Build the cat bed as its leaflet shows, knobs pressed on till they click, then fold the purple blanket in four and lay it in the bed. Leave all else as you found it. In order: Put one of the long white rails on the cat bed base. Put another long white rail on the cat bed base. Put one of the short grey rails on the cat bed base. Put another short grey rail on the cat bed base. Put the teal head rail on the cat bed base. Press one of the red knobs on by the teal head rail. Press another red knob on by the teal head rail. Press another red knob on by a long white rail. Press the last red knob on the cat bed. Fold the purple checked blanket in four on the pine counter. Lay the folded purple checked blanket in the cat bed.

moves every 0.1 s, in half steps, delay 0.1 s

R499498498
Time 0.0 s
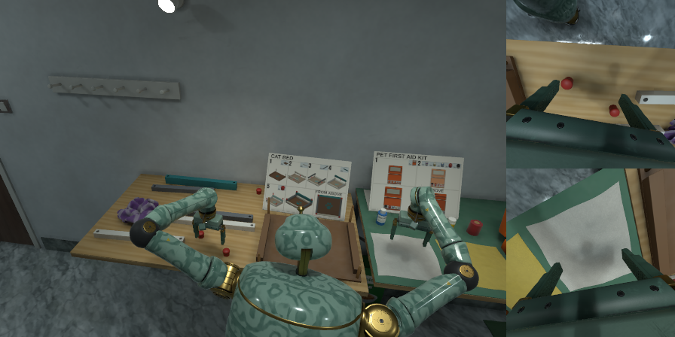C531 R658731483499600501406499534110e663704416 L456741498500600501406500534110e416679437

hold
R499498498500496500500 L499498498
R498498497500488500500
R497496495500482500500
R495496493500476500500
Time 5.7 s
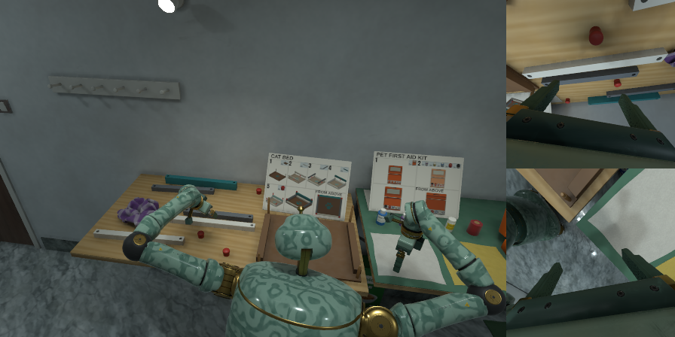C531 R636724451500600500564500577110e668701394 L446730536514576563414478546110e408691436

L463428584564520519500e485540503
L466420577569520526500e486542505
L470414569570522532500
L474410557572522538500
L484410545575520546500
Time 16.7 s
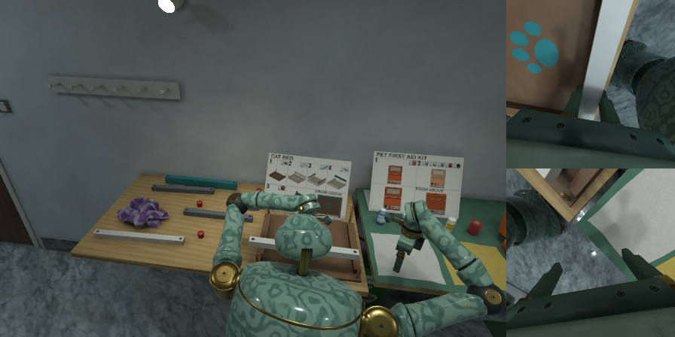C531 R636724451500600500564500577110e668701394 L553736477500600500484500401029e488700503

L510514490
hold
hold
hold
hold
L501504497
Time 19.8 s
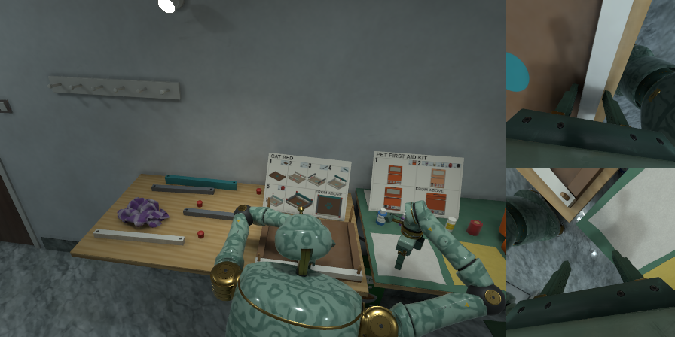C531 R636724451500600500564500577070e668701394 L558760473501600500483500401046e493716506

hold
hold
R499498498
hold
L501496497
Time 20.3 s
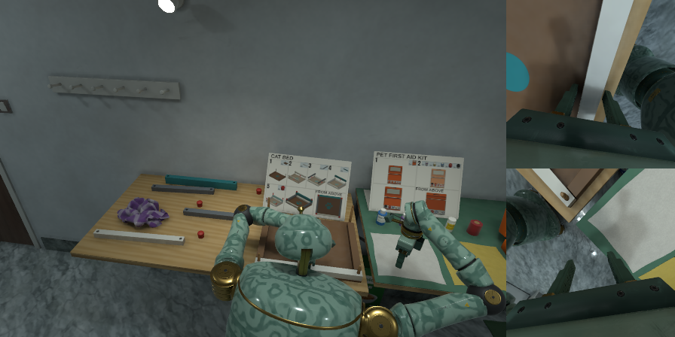C531 R636724451500600500564500577060e668701395 L558760473501600500483500401046e493716506

L501480497
L497460499
L491438504
L478424507
L452432518500496500500e454466497
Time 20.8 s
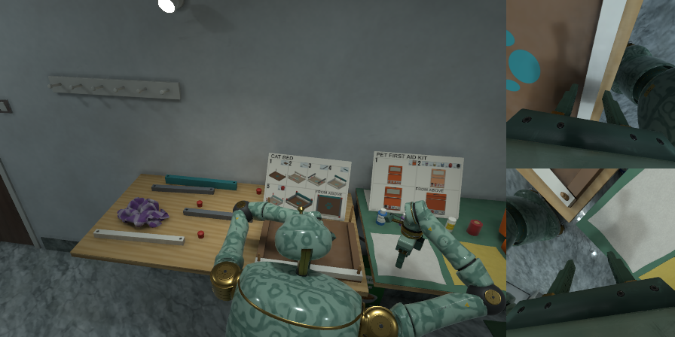C531 R636724451500600500564500577060e668701395 L556750474501600500483500401046e492711505

L428450530500494500500
L414466534498494501500
L411474537499494503500
L411476537501494502500
L410474535501494502500
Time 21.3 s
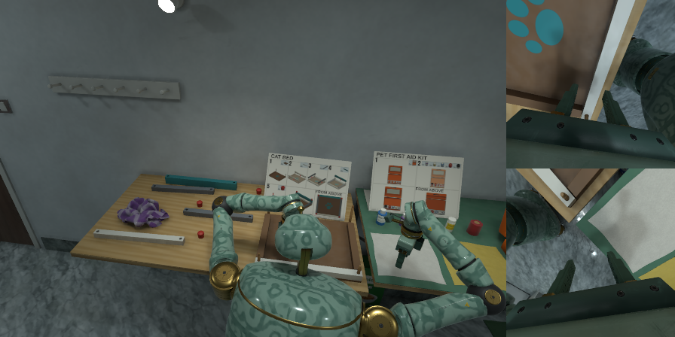C531 R636724451500600500564500577060e668701394 L536738483501600500488500401046e471704504

L408474536499494503500
L408474536499494503500
L411476537499494503500
L411476537501494502500
L411474537501492502500
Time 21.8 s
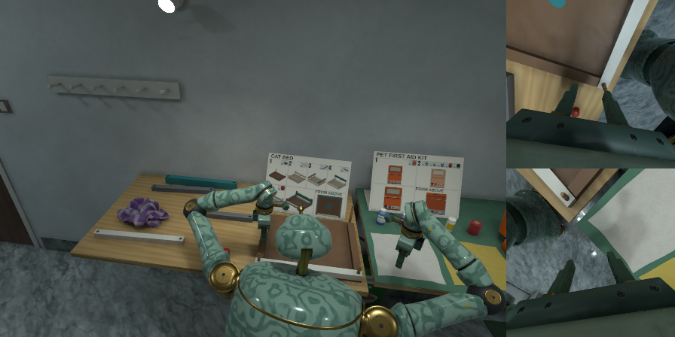C531 R636724451500600500564500577060e668701394 L511731494501600500494500400046e445701495

L411474537499492503500
L416476533499494503500
L428480530501496502500
L445486523501496502500
L464490515
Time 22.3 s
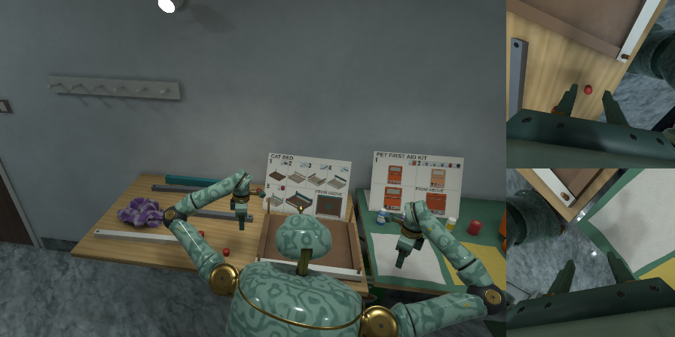C531 R636724451500600500564500577060e668701394 L489725503501600500499500400046e427701483

L483494507
L494498502
hold
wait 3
R501498497
hold
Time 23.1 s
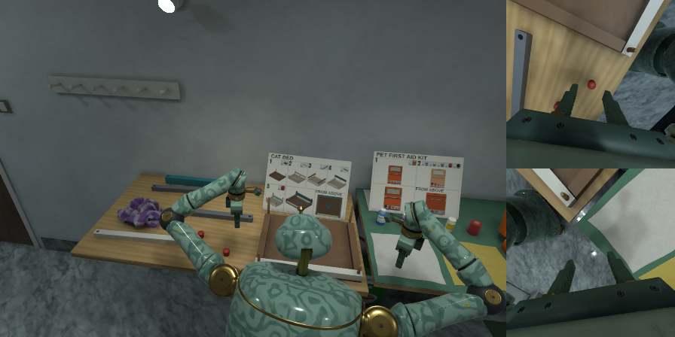C531 R636724451500600500564500577060e668701394 L486724504500600500500500400046e425700480

R499498498
hold
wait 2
B501502501
B502508505
B504516511
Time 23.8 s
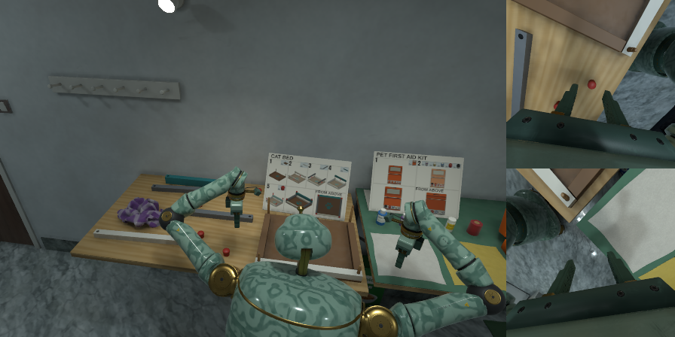C531 R636724451500600500564500577060e667701395 L485724505500600500500500400046e424700480

B507524517
B510532522
B511540527
R497498499 B512547532
B514553536
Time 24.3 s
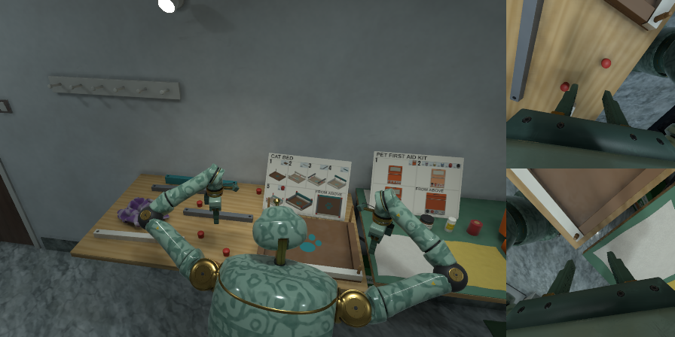C531 R614724471499600500557500582060e652701414 L459724511500600500509500400046e404700482

B515557539
B516561542
B517564544
B517566544
B517566544
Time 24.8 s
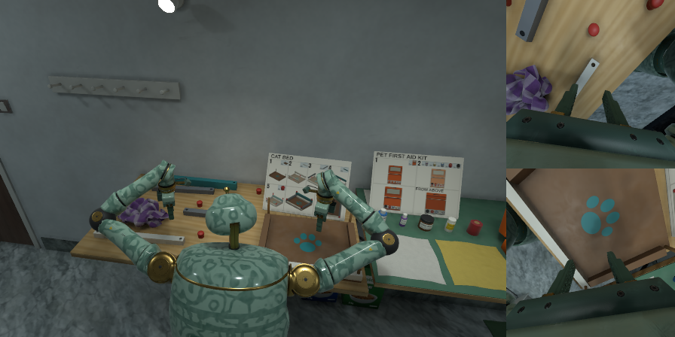C531 R567724502500600500543500590060e616701451 L408724518500600500524500403046e360700480

B517565544
B517563543
B516560541
B515557538
B513551535
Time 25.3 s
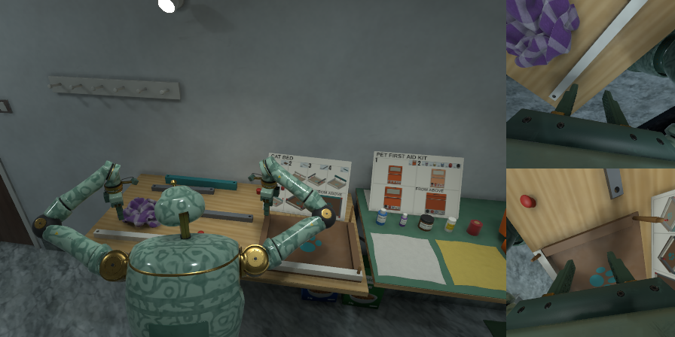C531 R514724527500600500528500596060e570701485 L355724516500600500540500408046e313700471

B512544531
B511538526
B509531520
B506523515
B504514510
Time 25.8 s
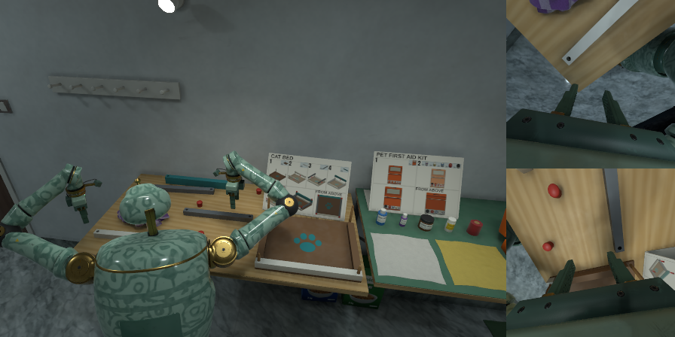C531 R479724538500600500518500598060e537701503 L322724511500600500549500413046e283700460

hold
hold
hold
hold
hold
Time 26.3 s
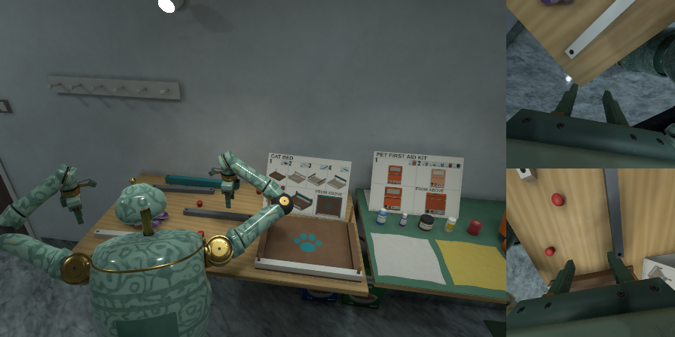C531 R476724538500600500517500599060e531701505 L319724510500600500550500413046e278700458

hold
hold
hold
hold
R481504496
R458508492
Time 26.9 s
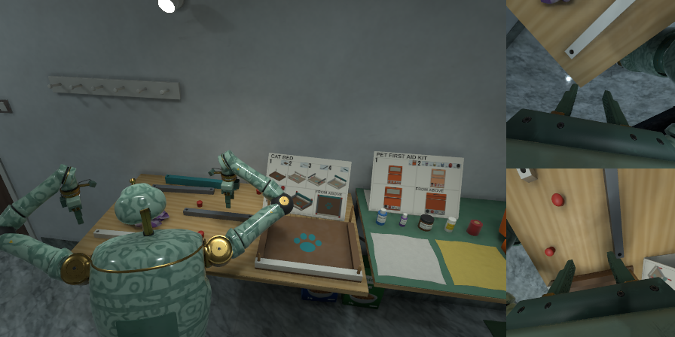C531 R476724538500600500517500599060e531701505 L319724510500600500550500413046e278700458

R432514489
R412520485500498500500
R404522484
R401522483
R399522484501498502500
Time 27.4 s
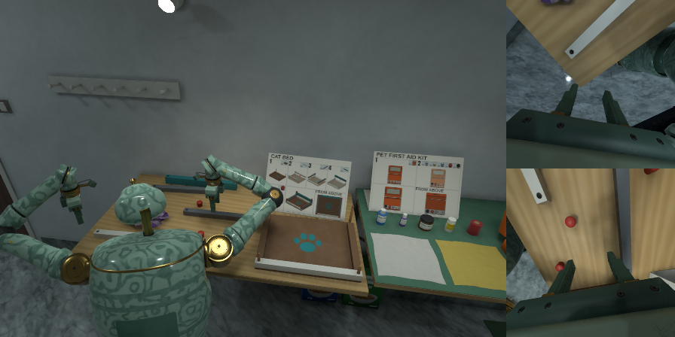C531 R457728536501600500516500599060e520701518 L319724510500600500550500413046e278700458

R399522484
R401522483
R401522483499498503500
R399522484
R399522484e401518532
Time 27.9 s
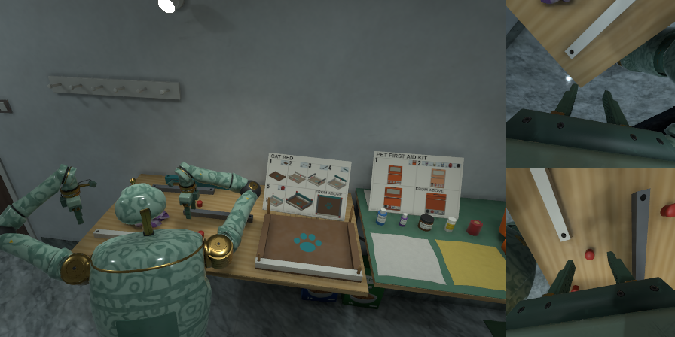C531 R429735532501600500515500599060e497703533 L319724510500600500550500413046e278700458

R399522484
R401522486501498502500
R401522486
R399522484
R399522484
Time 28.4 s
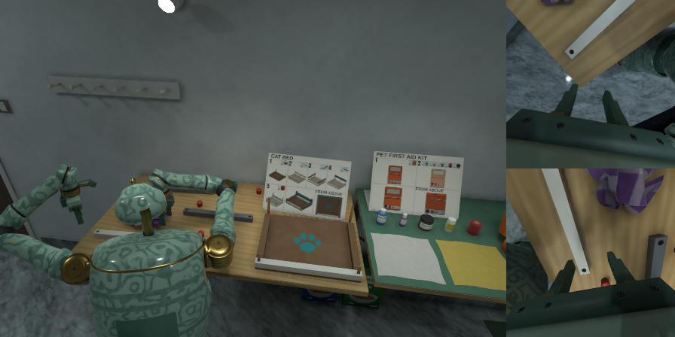C531 R401741528501600500514500599060e469706539 L319724510500600500550500413046e278700458

R402520485501498502500e406514487
R408520486
R417518489
R438514491
R459508494
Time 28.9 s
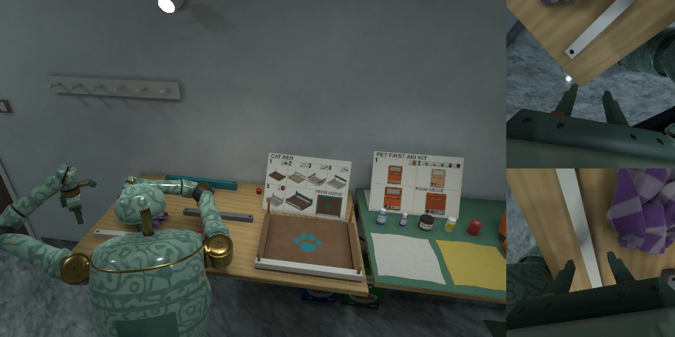C531 R375747525501600499513501599060e444708535 L319724510500600500550500413046e278700458

R480504499
R494500499501498502500
R500498500
hold
R500502500
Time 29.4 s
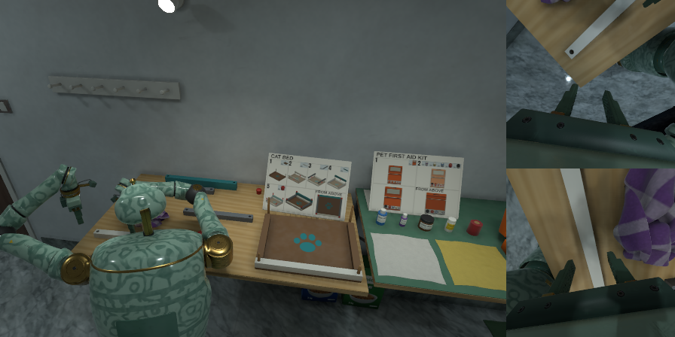C531 R369748524500600500512500599060e439709533 L319724510500600500550500413046e278700458

R502516499
R502534499
R502550499
R500558500
R500548500
